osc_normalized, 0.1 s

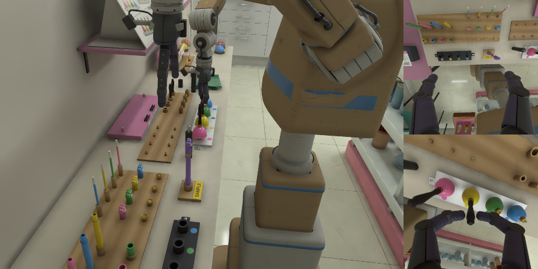R 314 -292 129, 0 0 -100, 30 -95 0, 18, tips 0 -18 130, 0 17 130. L 342 225 409, 0 0 -100, 0 -100 0, 126, tips 0 75 146, 0 -74 147. Base. Camera 216 854 677, 7 -85 -52, -99 -10 3

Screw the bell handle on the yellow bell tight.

[-0.001, 0.001, 0.004, 0.004, -0.003, 0.281, 0.82, 0.000, 0.037, 0.000, 0.000, -0.032, 0.000, 0.000, 0.000, 0.000, 0.000, 0.000, 0.000, -1.00, 0.000, 0.000, 0.000, 0.000, 0.000, 0.000, 0.000, 0.000, 0.000]
